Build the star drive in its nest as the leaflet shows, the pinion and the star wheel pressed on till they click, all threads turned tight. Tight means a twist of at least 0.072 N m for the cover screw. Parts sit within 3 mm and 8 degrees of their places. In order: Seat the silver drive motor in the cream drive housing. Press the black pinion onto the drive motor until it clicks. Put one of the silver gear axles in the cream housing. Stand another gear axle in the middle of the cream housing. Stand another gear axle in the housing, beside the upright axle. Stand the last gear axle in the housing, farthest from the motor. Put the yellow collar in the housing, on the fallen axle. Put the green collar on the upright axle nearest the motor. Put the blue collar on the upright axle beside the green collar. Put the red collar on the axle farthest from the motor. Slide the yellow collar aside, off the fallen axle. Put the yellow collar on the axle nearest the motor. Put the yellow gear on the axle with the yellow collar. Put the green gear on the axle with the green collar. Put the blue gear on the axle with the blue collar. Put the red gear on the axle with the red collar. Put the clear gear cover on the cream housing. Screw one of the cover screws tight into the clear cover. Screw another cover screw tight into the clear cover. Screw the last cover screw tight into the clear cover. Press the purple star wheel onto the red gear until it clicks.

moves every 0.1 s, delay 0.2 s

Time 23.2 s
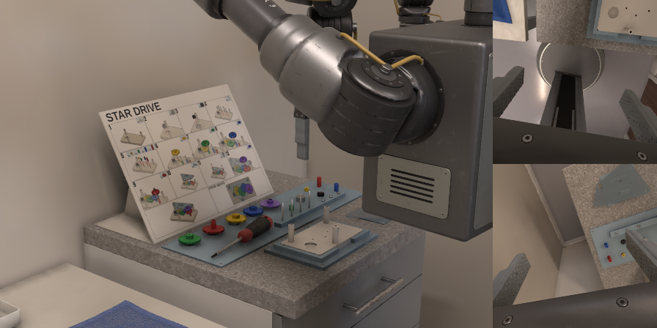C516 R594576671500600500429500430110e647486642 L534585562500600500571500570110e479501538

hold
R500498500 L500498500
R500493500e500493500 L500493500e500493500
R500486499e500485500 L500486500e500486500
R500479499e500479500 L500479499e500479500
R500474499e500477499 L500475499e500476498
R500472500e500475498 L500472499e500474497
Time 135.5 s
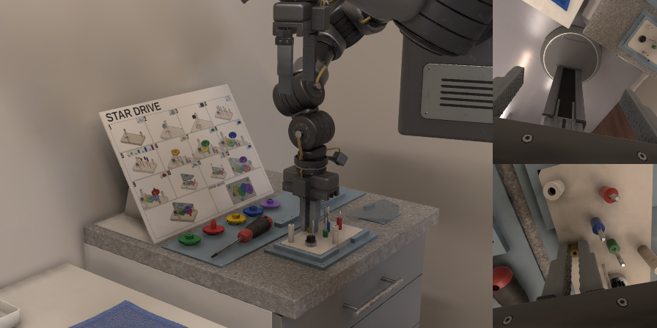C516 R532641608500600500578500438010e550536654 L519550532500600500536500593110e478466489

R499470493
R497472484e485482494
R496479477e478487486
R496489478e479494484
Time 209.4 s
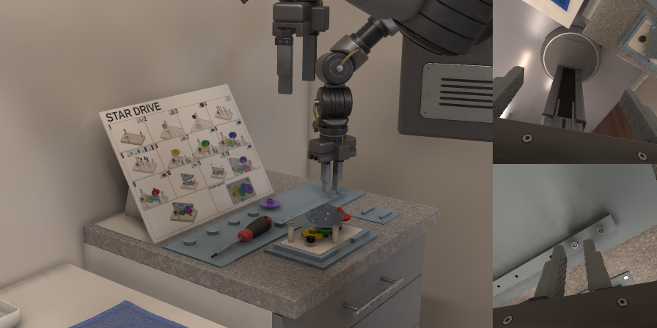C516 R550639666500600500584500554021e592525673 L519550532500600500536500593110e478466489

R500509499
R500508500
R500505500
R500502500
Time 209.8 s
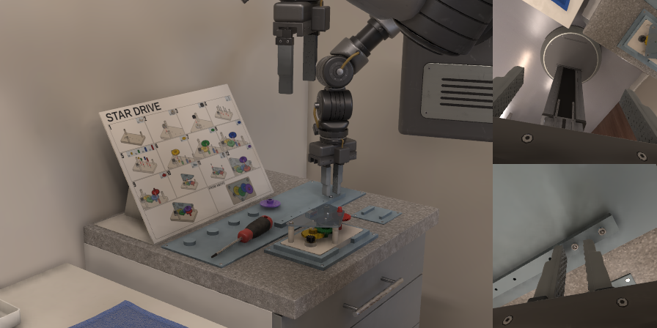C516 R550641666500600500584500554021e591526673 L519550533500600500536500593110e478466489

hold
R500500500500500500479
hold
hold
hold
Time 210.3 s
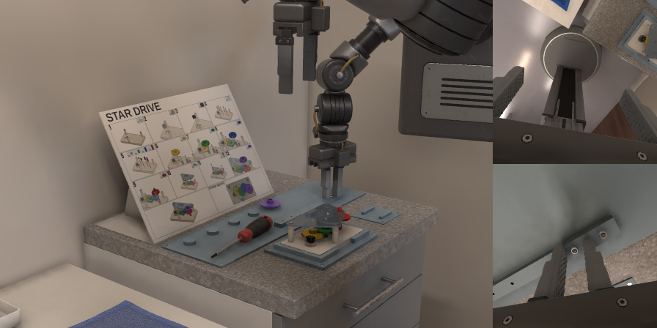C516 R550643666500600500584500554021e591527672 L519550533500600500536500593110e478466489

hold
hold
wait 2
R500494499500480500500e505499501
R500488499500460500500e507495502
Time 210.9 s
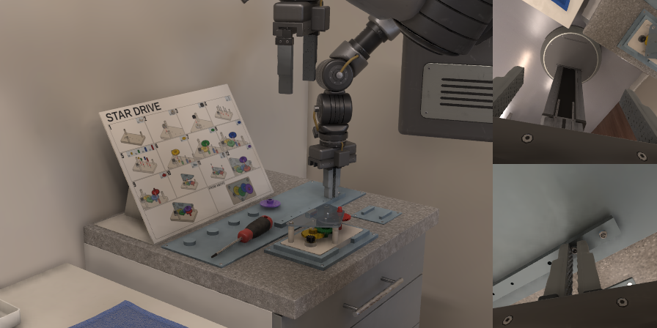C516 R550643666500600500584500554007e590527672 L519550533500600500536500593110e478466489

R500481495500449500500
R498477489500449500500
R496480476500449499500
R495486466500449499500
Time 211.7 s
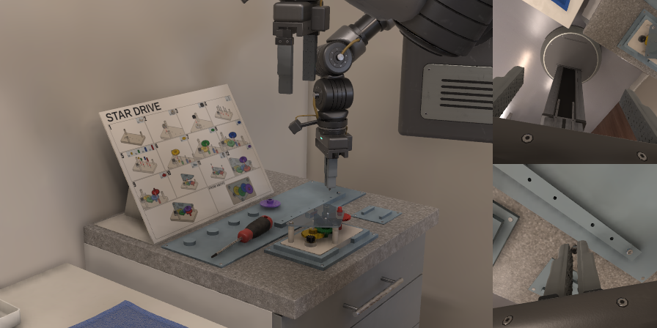C516 R547631651500600500474499596007e590522673 L519550532500600500536500593110e479466489

R493492458500449499500
R494492459500450499500e466497491
R494492463500449499500
R495494468500449500500
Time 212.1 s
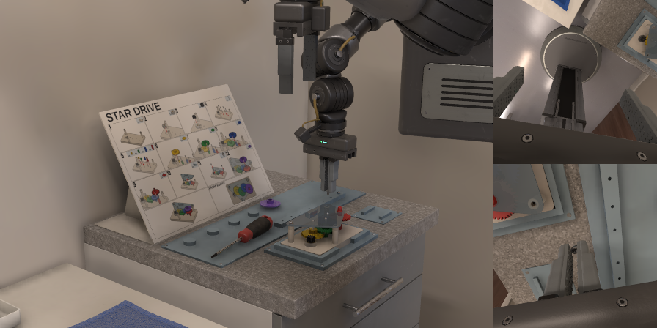C516 R544628634500600501416500554007e579522671 L519550533500600500536500593110e479466489

R496496476499449500500
R498497484499453500500
R499498493500470500500
R500500498500488500500
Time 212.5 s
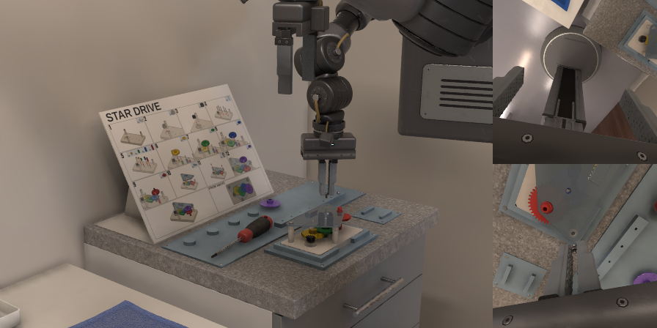C516 R542626622500600500401500485007e568522667 L519550532500600500536500593110e479466489

R500500500
hold
R500501499
R501506498e495501497
R501511498e495505497
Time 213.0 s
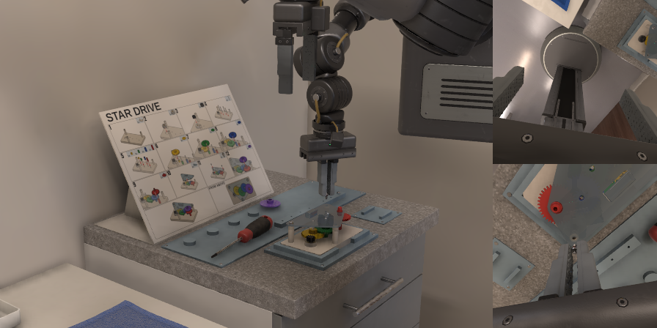C516 R542625621500600500405500468007e566522666 L519550533500600500536500593110e479466489

R500512499
R501510499
R500505499500500500500
hold
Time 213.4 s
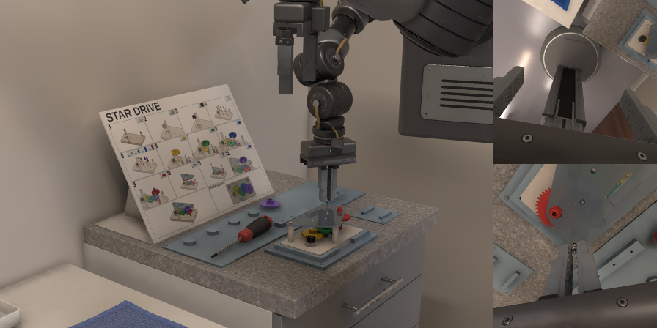C516 R542629621500600500405500468007e565524665 L519550532500600500536500593110e479466488

hold
hold
R500500500500525500500
R500500500500549500500
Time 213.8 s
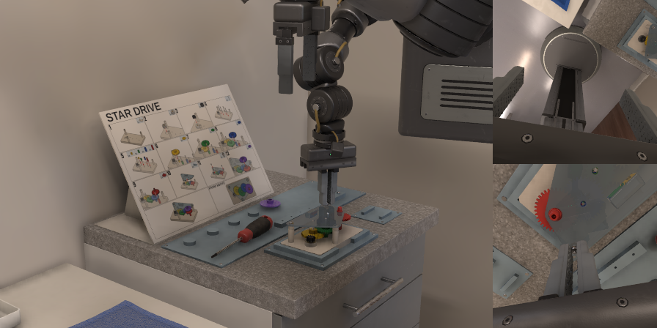C516 R542630621500600500405500468007e564525665 L519550533500600500536500593110e479466488

R500500500500561500500
R500500500500562500500e502503500
R500500499500563500500
R500500499500563500500
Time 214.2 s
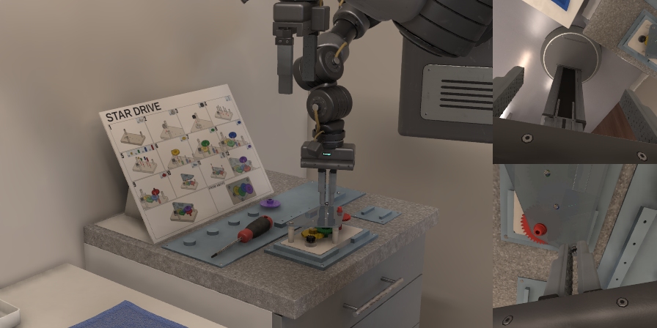C516 R542630621500600500405500532007e566526666 L519550533500600500536500593110e479466488

R500500499500563500500
R500500499500563500500e502503500
R500500499500562500500
R500500499500563500500
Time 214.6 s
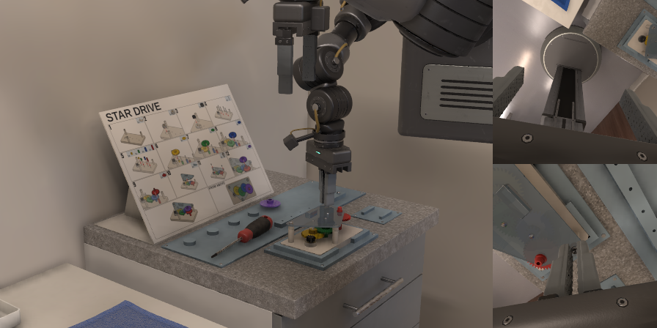C516 R542631621500600500466500594007e567528666 L519550533500600500536500593110e479466488

R500500499500563500500e502503500
R500500499500563500500
R500500499500563500500
R500500500500563500500e502503500
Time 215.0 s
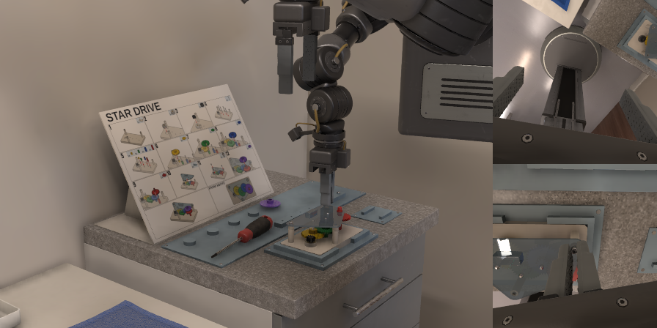C516 R542631621500600500551500586007e568529666 L519550533500600500536500593110e478466489

R500500500500562500500
R500500500500563500500
R500500500500563500500
R500500500500563500500e500502499
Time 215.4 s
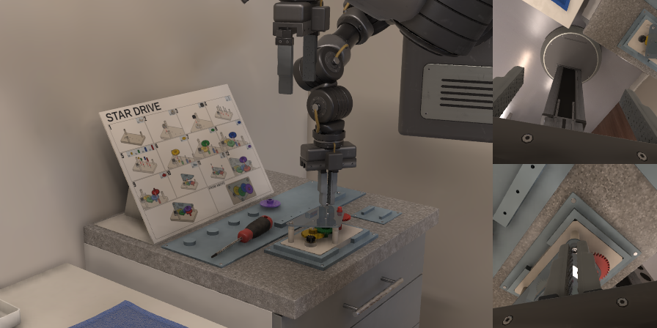C516 R542631621500600500599500514007e569530666 L519550532500600500536500593110e479466489

R500500500500563500500
R500500499500562500500
R500500499500562500500
R500500500500562500500e501502500
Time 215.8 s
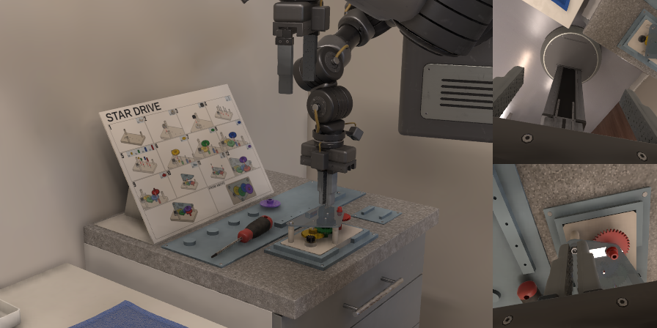C516 R542631621500600500573500431007e570532666 L519550533500600500536500593110e479466489

R500500500500563500500
R500500500500559500510
R500500499500539500506
hold
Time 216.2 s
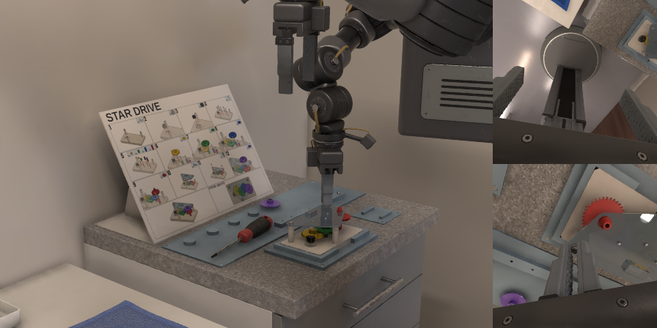C516 R542631621500600500493500400007e571533666 L519550533500600500536500593110e479466489

R500500500
R500500500500496500500
R500500500500475500500e499496501
R500500500500452500500
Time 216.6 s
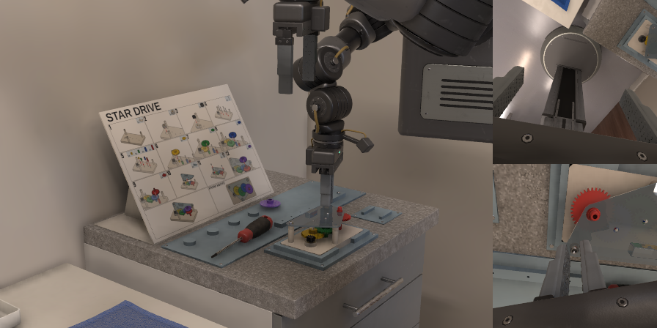C516 R542631621500600500470500405013e571534666 L519550533500600500536500593110e479466489

R500499500500440500500
R501500500500438500500e498495501
R500500500500437500500
R500500499500437500500
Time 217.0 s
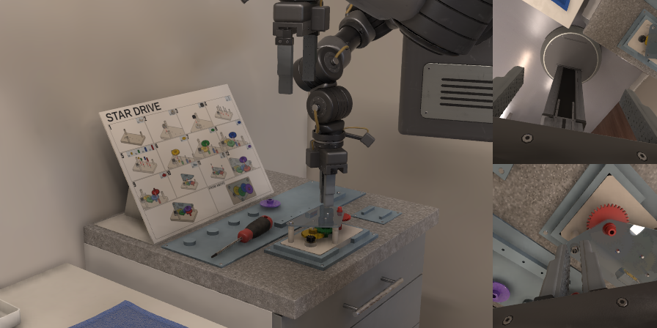C516 R542631621500600500535500406013e571533666 L519550533500600500536500593110e478466489

R500499499500437500500
R500499500500437500500
R500500500500437500500e496494500
R500500500500437500500
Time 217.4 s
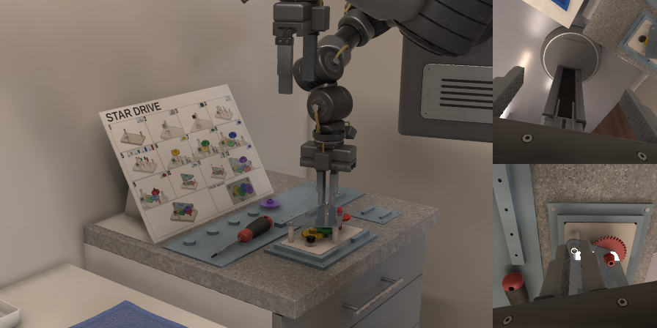C516 R542631620500600500595500468013e570532666 L519550533500600500536500593110e479466489

R500500500500438500500
R500500500500438500500
R500500500500437500500e497497499
R500499500500437500500
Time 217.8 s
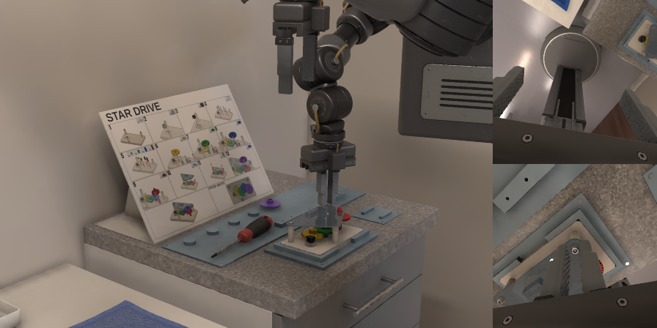C516 R542631621500600500584500554013e569530666 L519550533500600500536500593110e479466489

R500499500500438500500
R500500500500438500500e497495500
R500500500500438500500
R500500500500438500500
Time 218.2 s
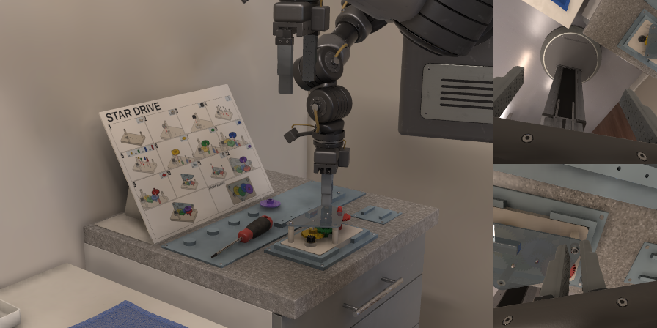C516 R542631621500600500511500599013e568529666 L519550533500600500536500593110e479466489

R500500499500437500500e496495500
R500500499500436500500
R500500500500437500500
R501500500500437500500
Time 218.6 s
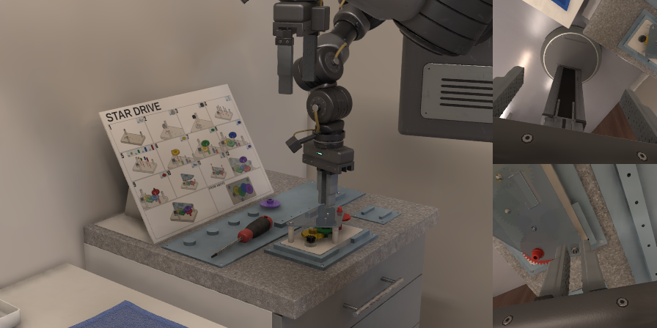C516 R542631621500600500430500571013e566527665 L519550533500600500536500593110e478466489

R501500500500438500500e498496500
R500500500500441500487
R500499500500461500500
hold
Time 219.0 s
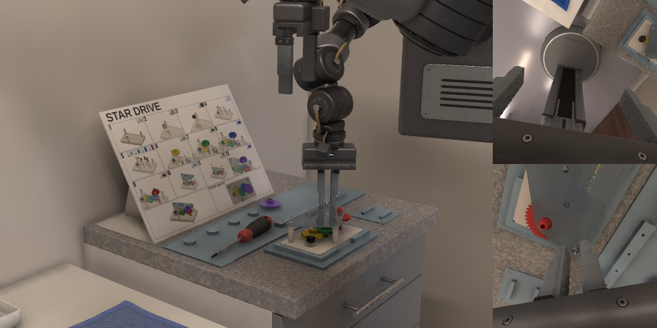C516 R542631620500600500400500490013e565526665 L519550533500600500536500593110e479466489

R500500500
hold
hold
R500500500500525500500
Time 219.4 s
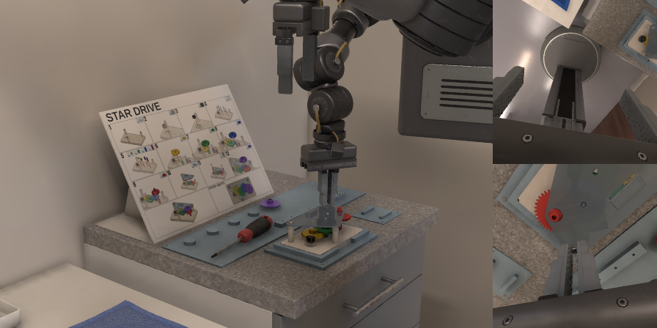C516 R542631621500600500405500468008e565525665 L519550533500600500536500593110e479466489

R500500500500549500500e501502500
R500500500500561500500
R500500500500562500500
R500500500500563500500e503503501
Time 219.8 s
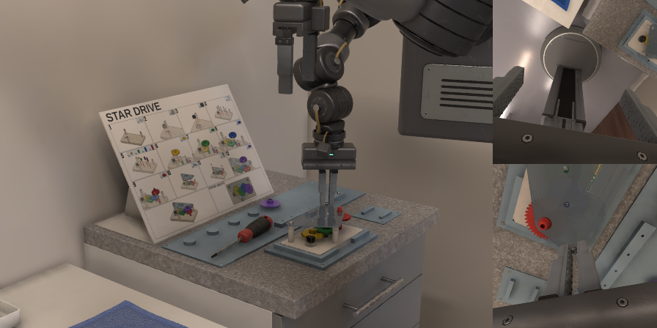C516 R542631621500600500401500511008e565526665 L519550533500600500536500593110e479466489

R500500499500563500500
R500500499500563500500
R500500499500563500500e503503502
R500500500500563500500
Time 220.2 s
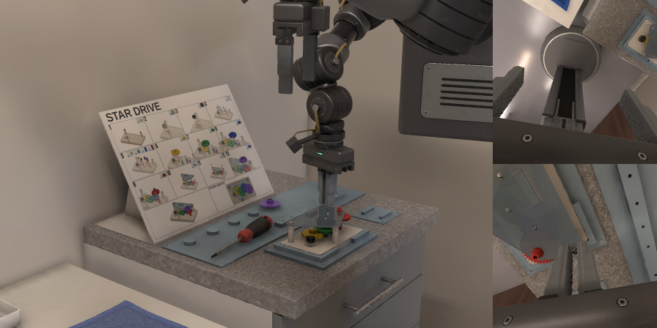C516 R542631621500600500446500584008e566527665 L519550533500600500536500593110e478466489

R500500500500562500500
R500500499500562500500e503503501
R500500499500563500500
R500500499500563500500
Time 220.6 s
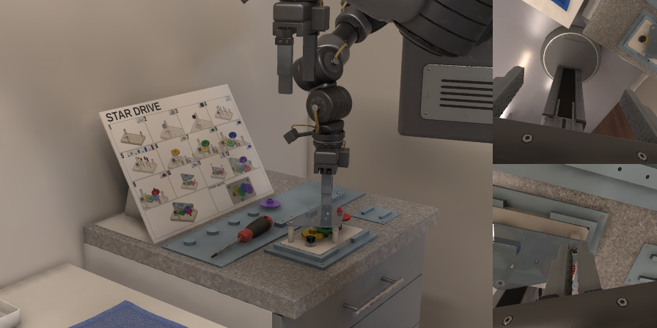C516 R542631621500600500531500595008e568529666 L519550533500600500536500593110e479466488

R500500499500563500500e502503500
R500500499500562500500
R500500499500562500500
R500500499500563500500e502503500
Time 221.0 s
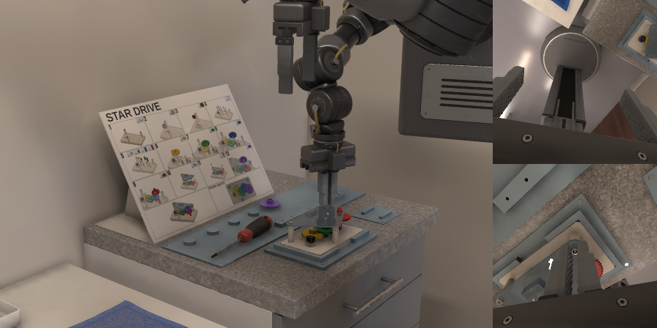C516 R542631621500600500594500535008e569530666 L519550533500600500536500593110e479466489

R500500499500563500500
R500500499500563500500
R500500499500563500500e502502501
R500500499500563500500
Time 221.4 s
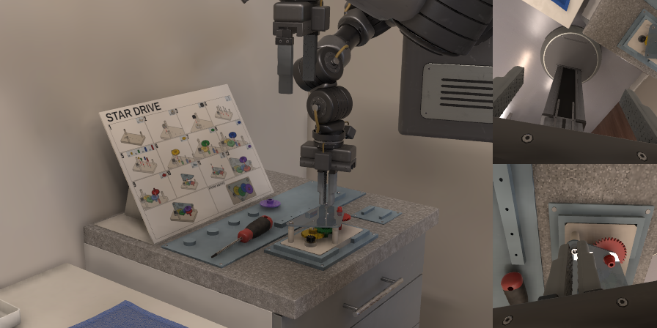C516 R542631621500600500586500449008e570531666 L519550533500600500536500593110e479466489

R500500499500563500500
R500500499500563500500
R500500499500559500510e501502500
R500500500500538500506
